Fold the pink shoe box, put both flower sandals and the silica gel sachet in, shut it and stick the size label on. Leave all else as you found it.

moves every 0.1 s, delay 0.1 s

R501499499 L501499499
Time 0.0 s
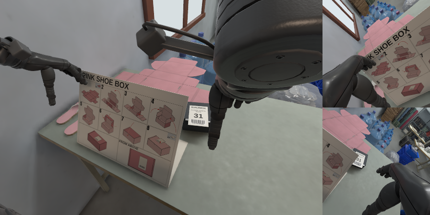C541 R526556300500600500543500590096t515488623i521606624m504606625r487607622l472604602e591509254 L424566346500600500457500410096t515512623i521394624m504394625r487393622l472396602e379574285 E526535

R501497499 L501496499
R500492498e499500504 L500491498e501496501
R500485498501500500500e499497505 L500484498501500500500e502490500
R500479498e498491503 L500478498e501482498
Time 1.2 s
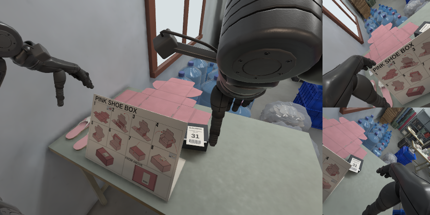C537 R531557310500600500544500590096t515488623i521606624m504606625r487607622l472604602e595521264 L429567356500600500456500410096t515512623i521394624m504394625r487393622l472396602e384575294 E526535

R502479500e498485501 L501478500e500479498
R501477500e497484502 L501477500e500477499
R501479500e497486502 L502478499e500478499
R501480500e497487503 L502479499e500480500
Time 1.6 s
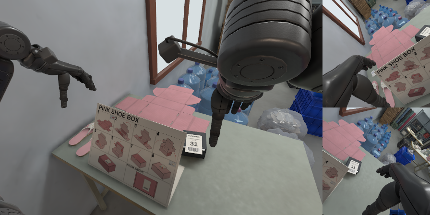C536 R532558313500600500544500590096t515488623i521606624m504606625r487607622l472604602e596525266 L431568359500600500456500410096t515512623i521394624m504394625r487393622l472396602e385576296 E526535

R501481500e498489504 L501480500e501482500
R501482500e498489505 L501481500500500500500e502484500
R502486500e498492505 L501486500e503488501
R502492499499500500500e498500506 L502492500e503495501
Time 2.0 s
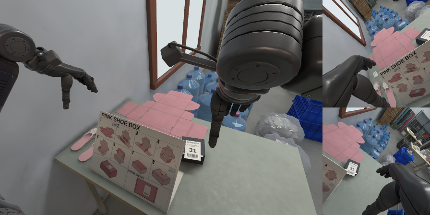C535 R533560315500600500544500590096t515488623i521606624m504606625r487607622l472604602e597529269 L432570361500600500456500410096t515512623i521394624m504394625r487393622l472396602e386577298 E526535

Re497505505 Le502500501
hold
R500499499
L500497498
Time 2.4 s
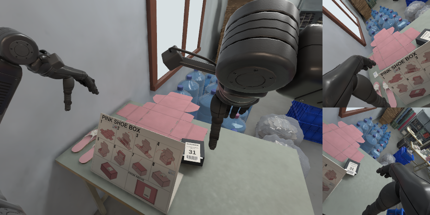C535 R533561315500600499544501590096t515488623i521606624m504606625r487607622l472604602e596532271 L432571362500600500456500410096t515512623i521394624m504394625r487393622l472396602e387578298 E526535

hold
L501499499
L502500500499500500500
L504503501497500498500e502502502
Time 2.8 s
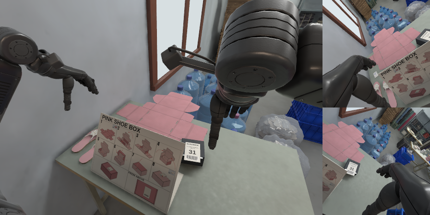C535 R533561315500600499544500590096t515488623i521606624m504606625r487607622l472604602e596532271 L432571362500600500456500410096t515512623i521394624m504394625r487393622l472396602e387578298 E526535

L507505503496501497500e504505504
L511509505495501496500e506506506
L514511506494501496500e507505508
L516513507492502495500e509505510
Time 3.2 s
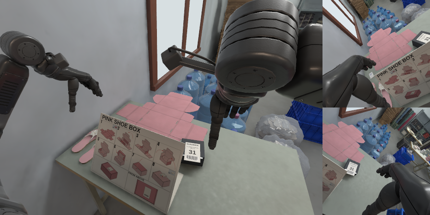C535 R533561315500600499544500590096t515488623i521606624m504606625r487607622l472604602e596532271 L436575363505600492455496411096t515512623i521394624m504394625r487393622l472396602e389579301 E526535

L520514508491502494500e511505512
L523515508490502493500e512505513
L526516508489503494500e514504515
L529515509489503495500e515502516
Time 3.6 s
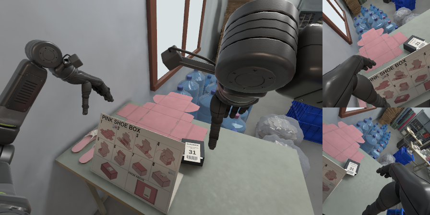C535 R533561315500600499544500590096t515488623i521606624m504606625r487607622l472604602e596531271 L444581366513597479452488413096t515512623i521394624m504394625r487393622l472396602e392580305 E526535

L531514509489503495500e516500517
L532514507489503496500e517499517
L533512507489503497500e518496518
L533510506490502498500e517493517
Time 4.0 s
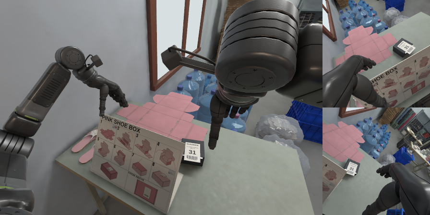C535 R533561315500600499544500590096t515488623i521606624m504606625r487607622l472604602e596532271 L459588370517590460446475420096t515512623i521394624m504394625r487393622l472396602e402580314 E526535

L531509506491502500500e517491517
L529506505492502501500e517489516
L526504505493501502500e517488515
L523502504494500502500e515486513
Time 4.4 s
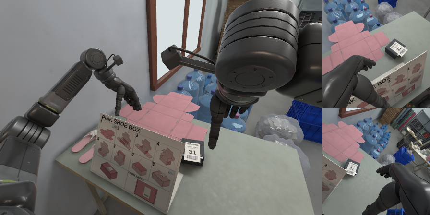C535 R533561315500600499544501590096t515488623i521606624m504606625r487607622l472604602e596532271 L469591372515585449444465425096t515512623i521394624m504394625r487393622l472396602e408577320 E526535

L520502504495500503500e513486511
L516500504496499503500e512486510
L513499504497499503500e511488508
L510498503498499503500e509487507
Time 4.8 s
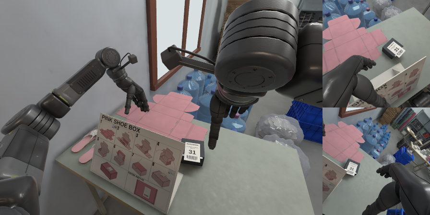C535 R533561315500600499544501590096t515488623i521606624m504606625r487607622l472604602e596532271 L477592374512581443446457428096t515512623i521394624m504394625r487393622l472396602e414571325 E526535

L508498502498499503500e507489505
L505498501499499502500
L503498500
hold
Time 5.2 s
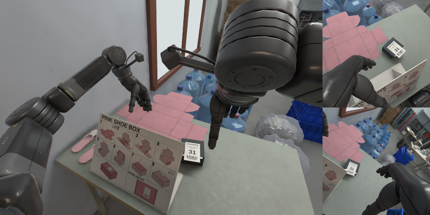C535 R533560315500600499544501590096t515488623i521606624m504606625r487607622l472604602e596531271 L480592375510580441448453428096t515512623i521394624m504394625r487393622l472396602e417567328 E526535

hold
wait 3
L501497497
hold
hold
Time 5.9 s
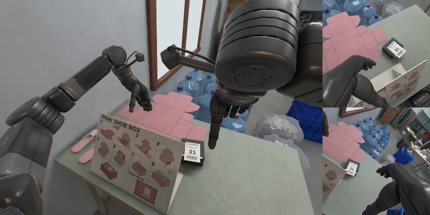C535 R533560315500600499544501590096t515488623i521606624m504606625r487607622l472604602e596531271 L480592375510580441448454428096t515512623i521394624m504394625r487393622l472396602e417567328 E526535

hold
L499504496t500498501i500502501m500503500r500503500l500502501
L498511493t500492501i500508501m500508500r500509500l500506503
L496518489t500489501i500511501m500512500r500512500l500508504
L495522487t500488500i500513500m500512500r500512500
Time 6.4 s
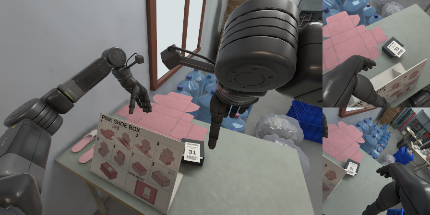C535 R533560315500600499544501590096t515488623i521606624m504606625r487607622l472604602e596531271 L479595374510580441448454428092t515507624i521400626m504399625r488399622l472400604e414569326 E526535

L494524486t500488500i500511500m500512500r500512500l501505502
L495523487500499500500t500488500i500512500m500512500r500512500l501507503
L495523487t500486500i500512500m500512500r500512500l500512503
L495523488t500487500i500511500m500512500r500512500l500515502
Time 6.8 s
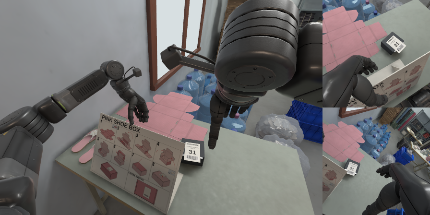C535 R533560315500600499544501590096t515488623i521606624m504606625r487607622l472604602e596531271 L477604369510580441449454428066t515494624i521414626m504413625r488413622l472406607e409572323 E526535

L495520489t500489500i500511500m500512500r500511500l500513500e490502493
L496515491500500501500t500493500i500505500m500505500r500505500l500510499e492500494
L498507494t500498500i500504500m500504500r500504500l500504500
L500501497500500500500t500498500m500502500l500503500
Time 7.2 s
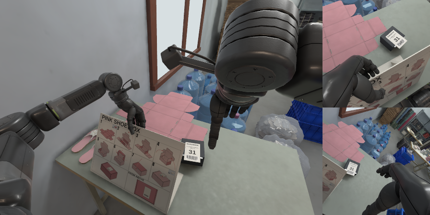C535 R533561315500600499544501590096t515488623i521606624m504606625r487607622l472604602e596531271 L475614365510580441449453428038t515479624i521427626m504427625r488426622l472425609e405573319 E526535

Lt500497499i500504499l500501500
Lt500499500i500501500
Lt500496500i500503500m500502500r500505500l500505500
Lt500500501i500501500m500502500r500502500l500503500
Lt500496500i500505500m500505500r500505500l500505500
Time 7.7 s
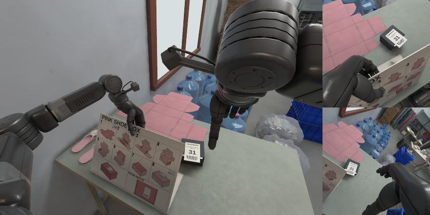C535 R533561315500600499544501590096t515488623i521606624m504606625r487607622l472604602e596532271 L475614365510580441449453428031t515476624i521430625m504429625r488430622l472429609e404573319 E526535

Lt500496500i500505500m500505500r500505500l500505500
Lt500495500m500505500r500505500l500505500
Lt500496500i500505500m500505500r500505500l500505500
Lt500496500i500505500m500505500r500505500l500505500
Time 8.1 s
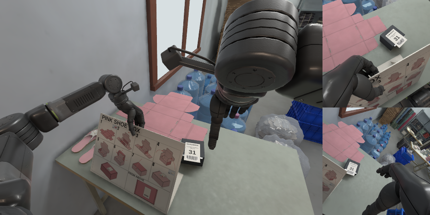C535 R533561315500600499544501590096t515488623i521606624m504606625r487607622l472604602e596532271 L475614365510580441449453428023t515473624i521435625m504435625r488435622l472434609e405573319 E526535

Lt500496500i500505500m500505500r500505500l500505500
Lt500496500i500505500m500505500r500505500l500505500
Lt500495500i500505500m500505500r500505500l500505500
Lt500495500i500500499m500505500r500505500l500505500
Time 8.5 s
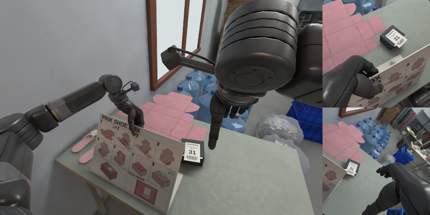C535 R533561315500600499544501590096t515488623i521606624m504606625r487607622l472604602e596532271 L475614365510580441449453428013t515468624i521440626m504441625r488441622l472440609e405573319 E526535

Lt499495500i500499500m500505500r500505500l501505500
Lt499495500i500498500m500506500r500505500l501504500
Lt500495500m500500499
Lt500495500
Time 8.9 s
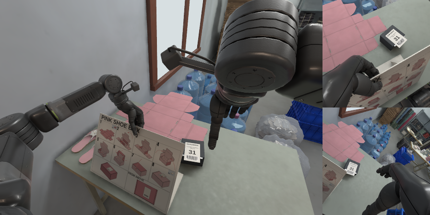C535 R533561315500600499544501590096t515488623i521606624m504606625r487607622l472604602e596532271 L475614365510580441449453428004t515462625i521440626m504446626r488447622l473446609e404573319 E526535

L500495498t501489496i500507498m500505498r500502500l500501500
L500492498t503478489i499513495m500509497r501504498
L501489499t504470483i499517493m501512495r501507497
R501499498 L501489499
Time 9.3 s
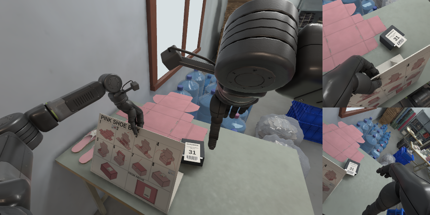C535 R533561315500600499544501590096t515488623i521606624m504606625r487607622l472604602e596531271 L475613365510580441449453428000t515458624i521444625m504446626r487448623l473447609e404573319 E526535

L501492499m501512494l500501500
hold
hold
hold
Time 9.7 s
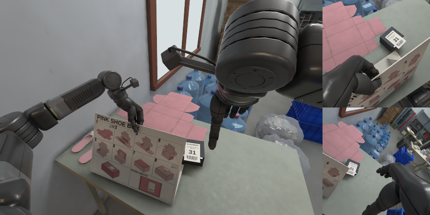C535 R533561315500600499544500590096t515488623i521606624m504606625r487607622l472604602e596532271 L475610365510580441449453428000t516457623i521444624m504447625r487450622l473448609e405572319 E526535

L506497493500502501500
L513496487500504501500
L521495481499506500500
L525495478499507500500
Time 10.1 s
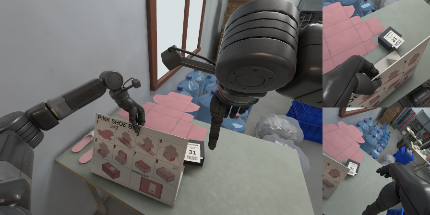C535 R533561315500600499544501590096t515488623i521606624m504606625r487607622l472604602e596532271 L477610362508580441447453429000t516458623i521444624m504447625r487451622l473448609e405573319 E526535

L529496478500505500500
L532497479
L535498480500501500500
L537499481t502472485r501503499
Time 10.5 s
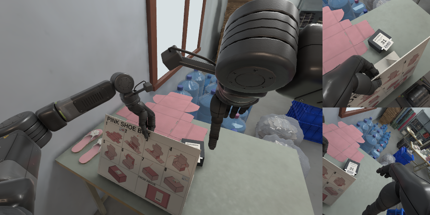C535 R533561315500600499544501590096t515488623i521606624m504606625r487607622l472604602e596532271 L488609354504580440442453433000t516458623i521444624m504447625r487451621l473448609e409574322 E526535

L537499481e520502511
L537499481
L536499481
L534499483
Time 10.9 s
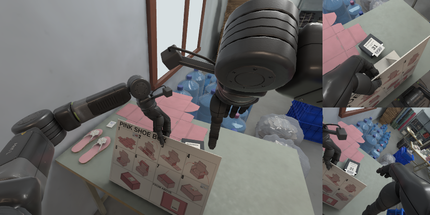C535 R533561315500600499544501590096t515488623i521606624m504606625r487607622l472604602e596531271 L504609347504580440442453433000t516458623i521444624m504447625r488451622l473448609e418576326 E526535

L525502489498500500500
L514506495497500501500
L505508499497499501500
L502506500497499501500t501472485m501512493r500503498
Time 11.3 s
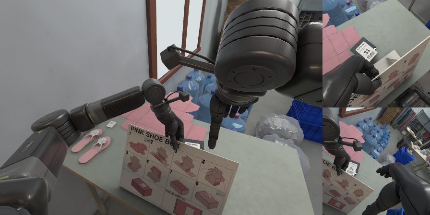C535 R533560315500600499544501590096t515488623i521606624m504606625r487607622l472604602e595531271 L514611342503579438442451435000t516458623i521444624m504447625r488451622l473448609e426578329 E526535

L501503500
hold
hold
hold
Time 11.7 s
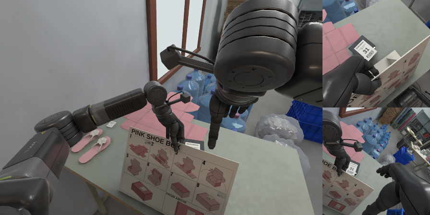C535 R533560315500600499544500590096t515488623i521606624m504606625r487607622l472604602e596531271 L515613342503577436443449436000t515458623i521444624m501448625r487451621l473448609e427579329 E526535

Lt501478490i499511496m503510495r501502499
L500497498t500492498i500504499m501503499r500501500
Lt500501500i500499500m500499500r500499500l500499500
Lt500501500l500498500
Lt500501499i500498499m499498499r500498500l500497500
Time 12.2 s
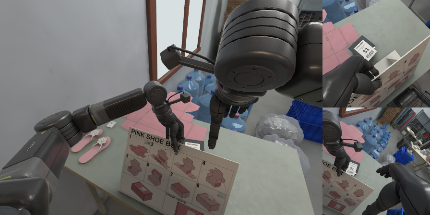C535 R533560315500600499544501590096t515488623i521606624m504606625r487607622l472604602e596531271 L515612342503577436443449436001t515460624i521443625m501446625r487450622l473448609e427579329 E526535

L501497500t500501500i500498500m499498500r500497500l500497500
L503488504t500506500i500494500m499493500r500496500l500494500
L505476508t500512501i500486501m500488501r498481502l499488500
L508464513t500513500i500483500m502488500r500486501l500485500
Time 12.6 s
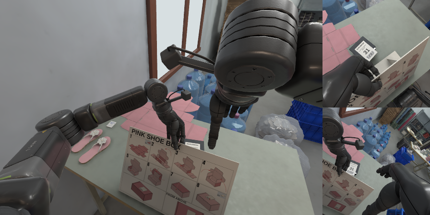C535 R533560315500600499544501590096t515488623i521606624m504606625r487607622l472604602e596531271 L515609344503577436443449436009t515463624i521438625m500442625r487446622l473443609e428578330 E526535

L509458515t500510500i500485500r500491500
L509461514i500496500m503496499r501495499l501493500
L507471510i500504500m502498500l500497500
L504483505i500508500
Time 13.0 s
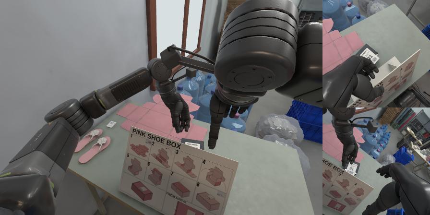C535 R533560315500600499544500590096t515488623i521606624m504606625r487607622l472604602e595531271 L519594350503577436443449436033t515475624i521423625m503431625r487432622l473429609e435571333 E526535

L501493501i500507500
hold
hold
hold
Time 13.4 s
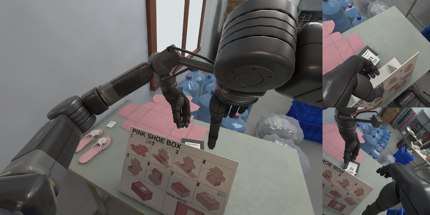C535 R533560315500600499544500590096t515488623i521606624m504606625r487607622l472604602e595531271 L519591351503577436443449436030t515476624i521431625m504430625r487430622l472428609e437569334 E526535

B504503500
B512508501
B521514501
B530520502
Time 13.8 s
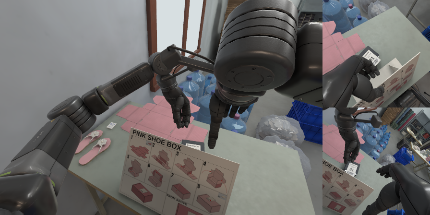C535 R533560315500600500544500590096t515488623i521606624m504606625r487607622l472604602e595531272 L519591352503577437443449435030t515476624i521431625m504430625r487430622l472428609e437569335 E526535

B537525502
B543529502
B548532502
B551535503
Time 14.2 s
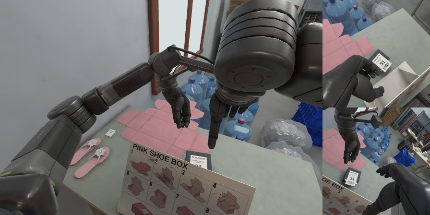C535 R533560315500600499544500590096t515488623i521606624m504606625r487607622l472604602e596531268 L519591352503577436443449436030t515476624i521431625m504430625r487430622l472428609e437569332 E526535

B554537504
B556538503
B555537503
B553536503
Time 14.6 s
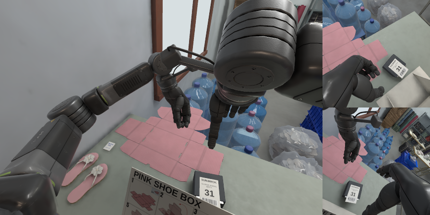C535 R533561315500600499544501590096t515488623i521606624m504606625r487607622l472604602e596531267 L519591351503577436443449436030t515476624i521431625m504430625r487430622l472428609e438569331 E526535

B550534503
B546531502
B541527502
B535523502
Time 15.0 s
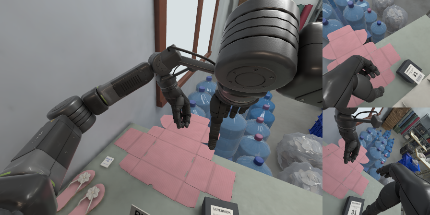C535 R533560314500600499544501590096t515488623i521606624m504606625r487607622l472604602e596531267 L519591351503577436443449436030t515476624i521431625m504430625r487430622l472428609e437569331 E526535

B526518502
B518513501
B510506500
hold
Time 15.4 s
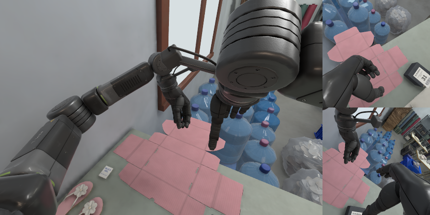C535 R533561314500600499544501590096t515488623i521606624m504606625r487607622l472604602e596531268 L519591350503577436443449436030t515476624i521431625m504430625r487430622l472428609e437569332 E526535

hold
hold
hold
hold
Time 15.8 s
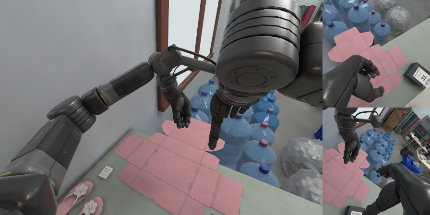C535 R533560315500600500544500590096t515488623i521606624m504606625r487607622l472604602e595531272 L519591351503577436443449435030t515476624i521431625m504430625r487430622l472428609e437569335 E526535

hold
hold
hold
hold
